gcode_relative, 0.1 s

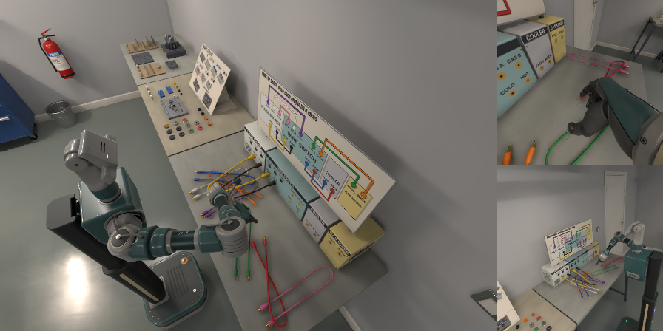R 535 -140 978, 53 5 -85, 9 -100 0, 43, tips 15 8 124, 15 89 125, 6 43 74, -10 40 66, -21 39 60. Base. Camera 259 -613 1979, 31 57 -76, 88 -47 1

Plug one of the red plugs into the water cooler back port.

G91 G1 X2.7 Y-13.3 Z-2.7 A0.0 B-0.2 C4.5 S26.6
M100 (thumb) 0.0 2.9 -0.1
M100 (index) -0.1 -2.7 -0.3
